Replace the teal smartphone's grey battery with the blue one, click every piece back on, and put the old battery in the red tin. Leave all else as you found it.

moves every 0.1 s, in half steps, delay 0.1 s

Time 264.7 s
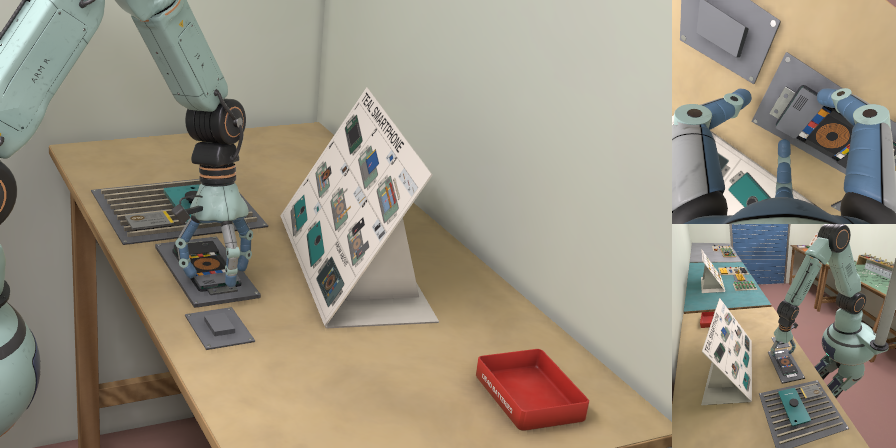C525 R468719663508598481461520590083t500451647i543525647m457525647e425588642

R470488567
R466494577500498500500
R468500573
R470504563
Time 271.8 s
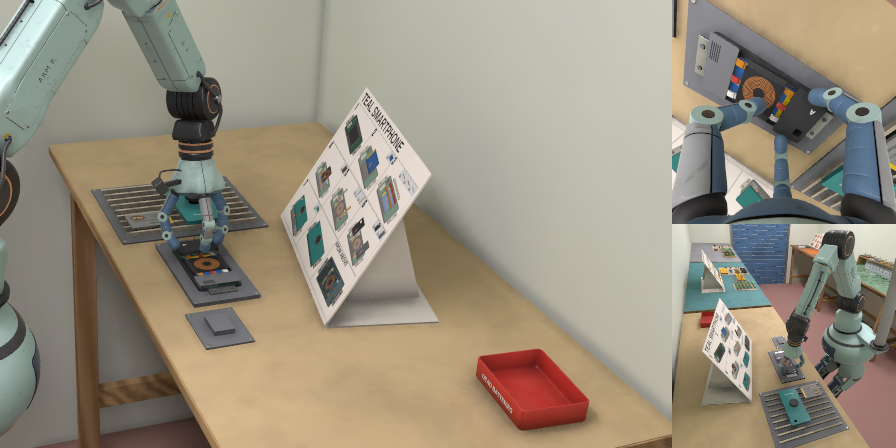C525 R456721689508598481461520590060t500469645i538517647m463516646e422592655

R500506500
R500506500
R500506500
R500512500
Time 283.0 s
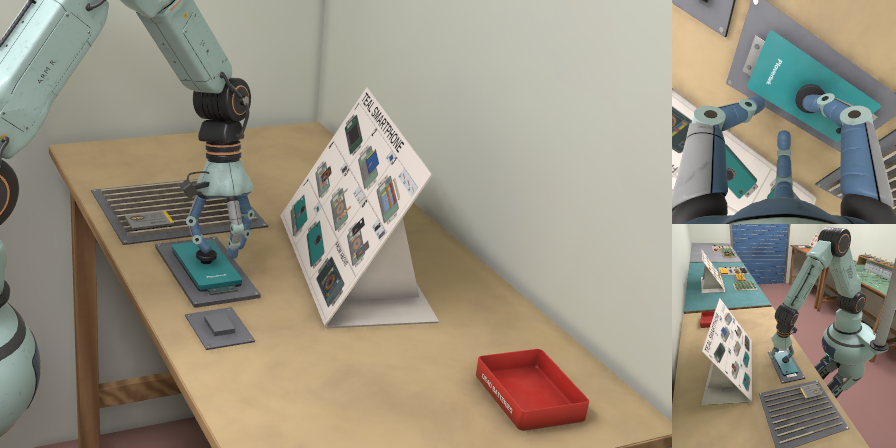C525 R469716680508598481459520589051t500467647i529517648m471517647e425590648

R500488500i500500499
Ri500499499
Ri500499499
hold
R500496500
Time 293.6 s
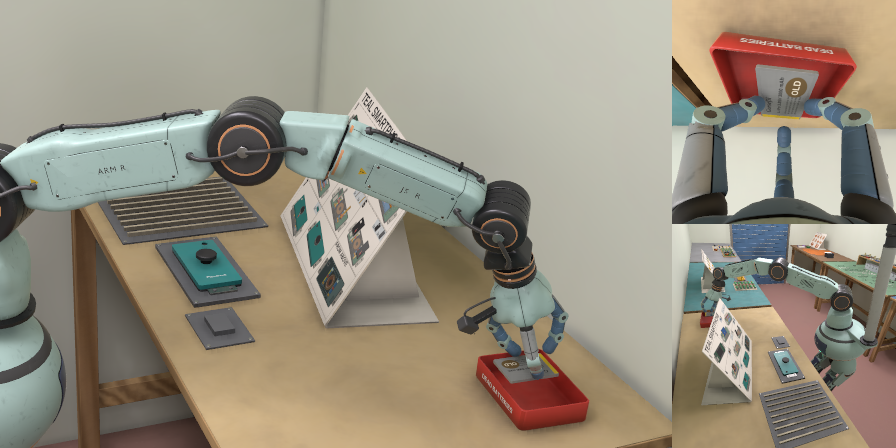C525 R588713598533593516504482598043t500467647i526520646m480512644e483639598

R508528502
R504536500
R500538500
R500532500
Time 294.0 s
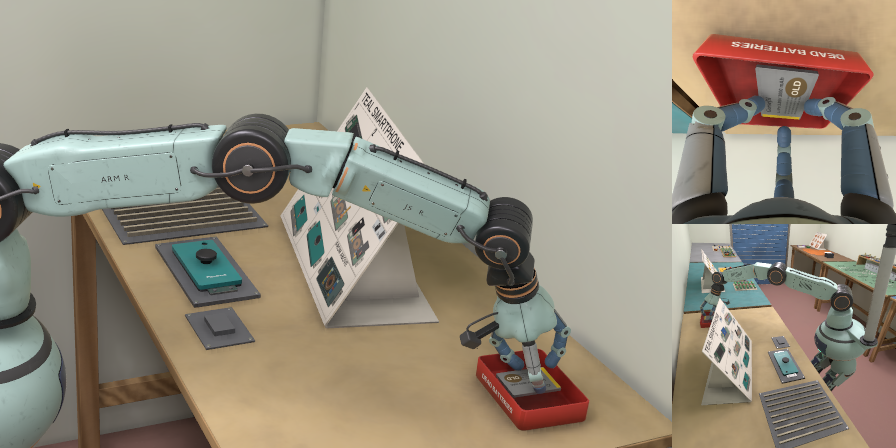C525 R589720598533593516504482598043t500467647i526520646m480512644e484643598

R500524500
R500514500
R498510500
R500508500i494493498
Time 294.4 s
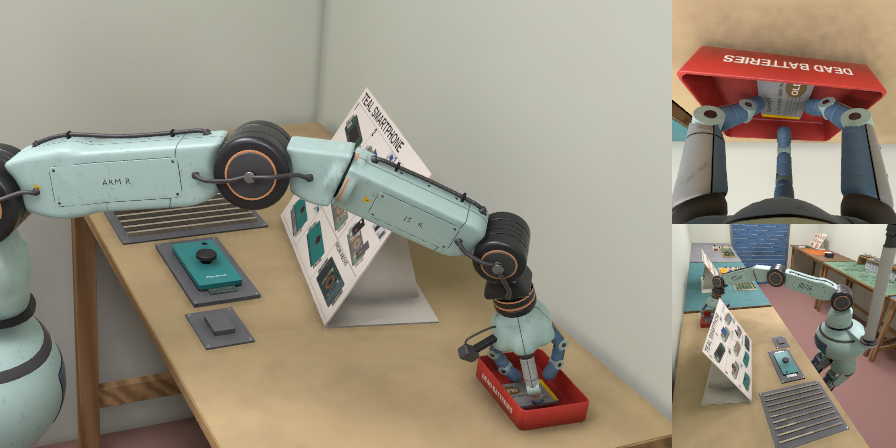C525 R589724598534593516504482598043t500467646i526520646m480512644e485645598

R500506500t500504499i496494499m497501501
Rt500499500i501497500m492504502
Rt500496500i505499500m489506502
Rt500495500i506499500m490506501
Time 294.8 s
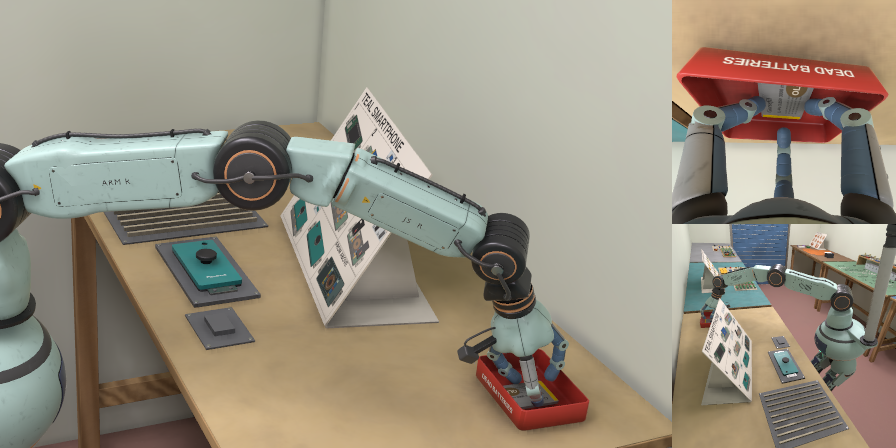C525 R589724598534593516504482598049t500467646i528519646m474515646e485645598

Rt500494501i506499500m494504501
hold
Rt500495501i502499500
hold
hold
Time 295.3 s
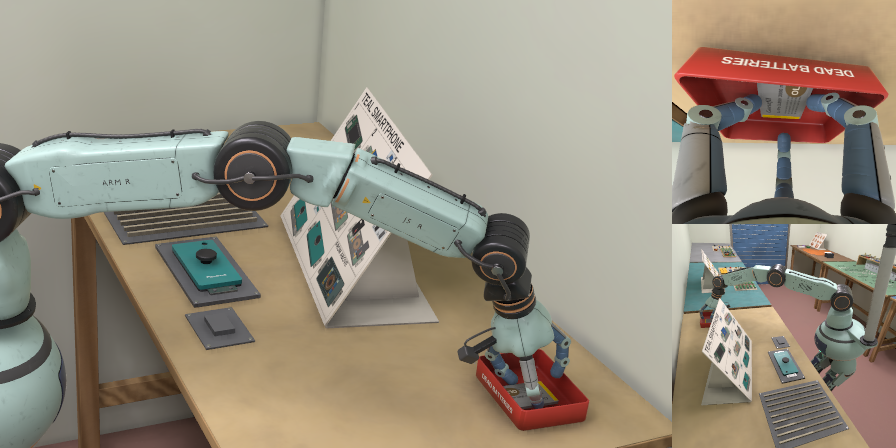C525 R590724598534593516504482598059t500462646i532519646m468519647e485645598

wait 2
R498498498
R496490498
R494478498t500500501
R494464498t500502500i499500500
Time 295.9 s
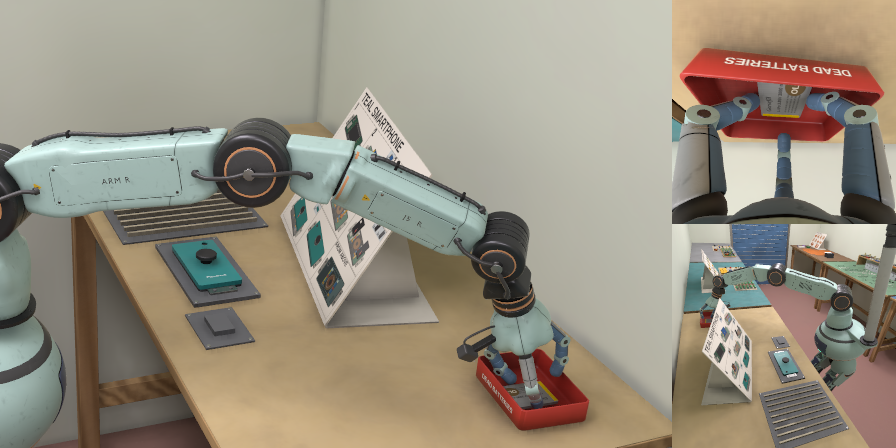C525 R589723598534593516504482598060t500461647i533518646m468519647e484644598

R490452496
R486440494t500495499i505504500m494503500
R478434491t500482500i516510500m484509500
R468430489t500479500i519511500m481511500
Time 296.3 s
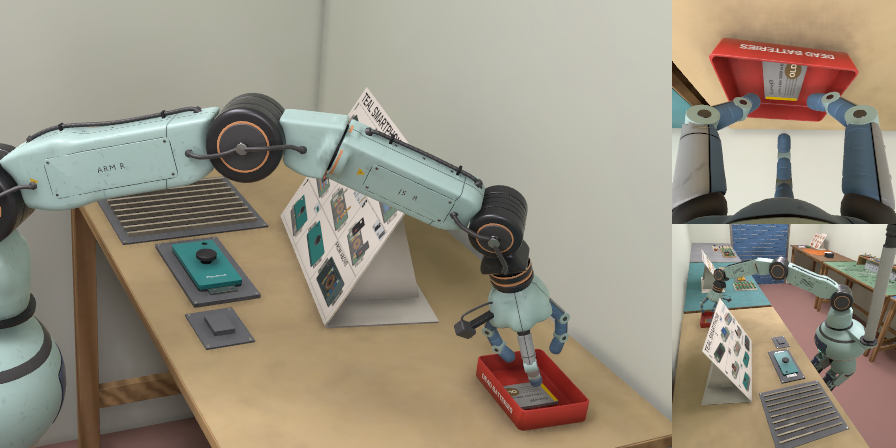C525 R586712597534593516504482598065t500459647i535520646m465520647e482636598

R447438480i514508500
R427446474
R423456472
R431468474
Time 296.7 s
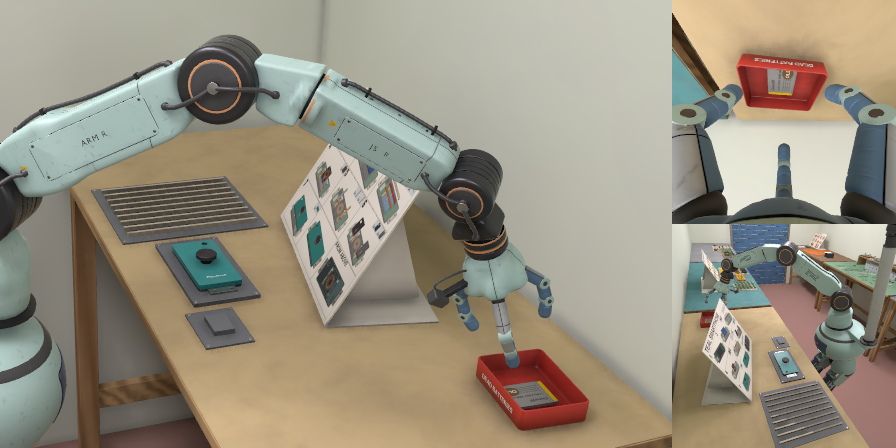C525 R574699592534593516504482598103t500441647i551529647m449530647e473616597

R451482481
R468490489
R484496496
hold
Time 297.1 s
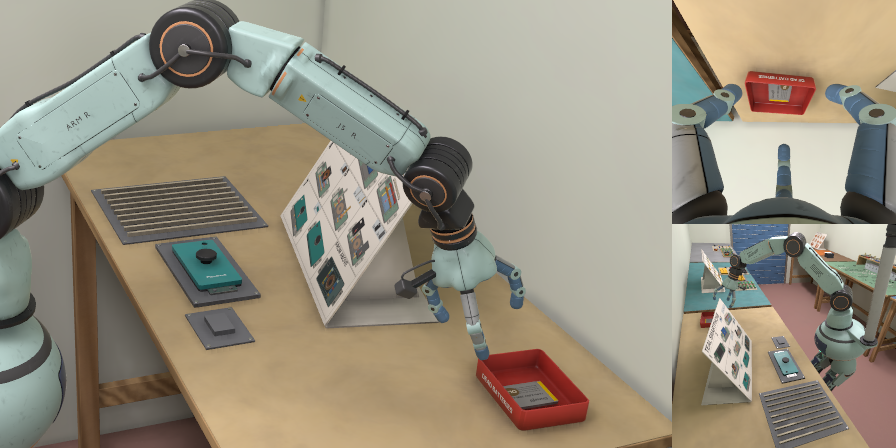C525 R563695589534593516504482598103t500440647i551530647m448530647e464604597

hold
hold
hold
hold
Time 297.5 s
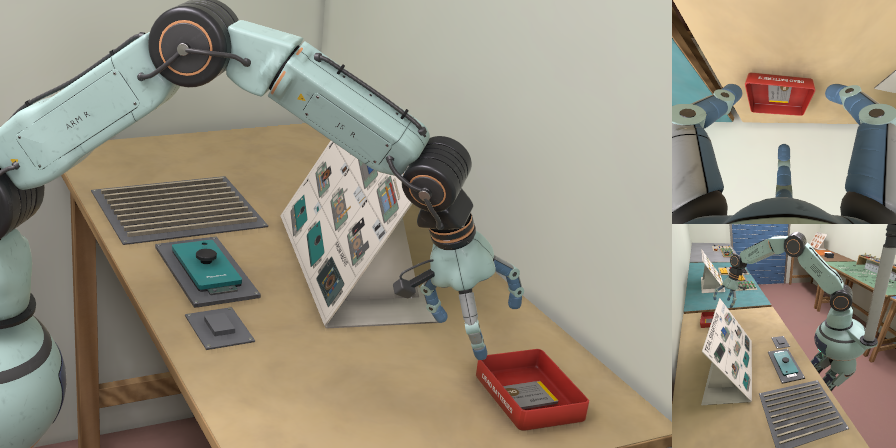C525 R564695589534593516504482598103t500440647i551530647m448530647e464604597

hold
hold
hold
hold
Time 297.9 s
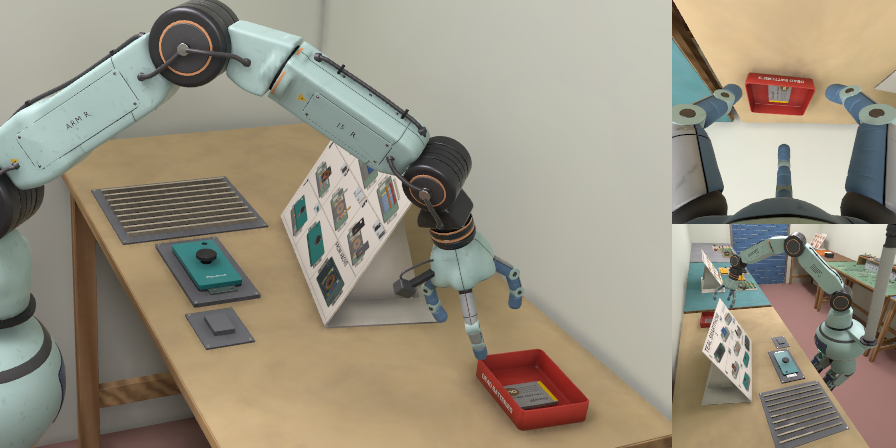C525 R564695589534593516504482598103t500440647i551530647m448530647e464604597

hold
hold
hold
hold
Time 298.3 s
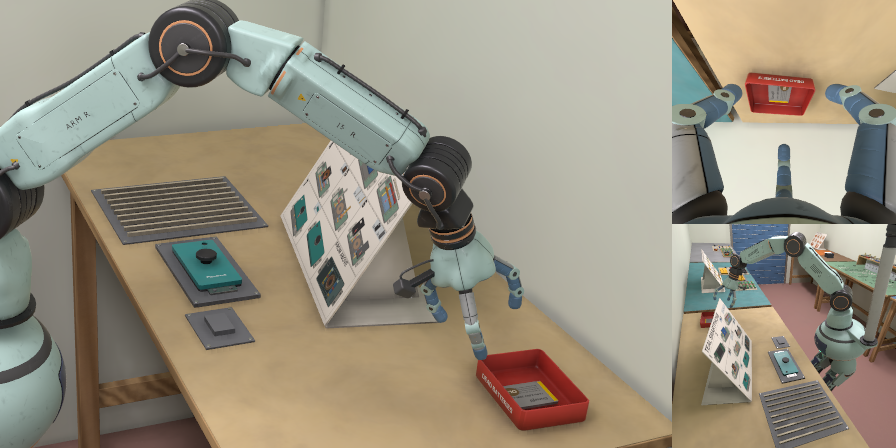C525 R564695589534593516504482598103t500440647i551530647m448530647e464604597

done
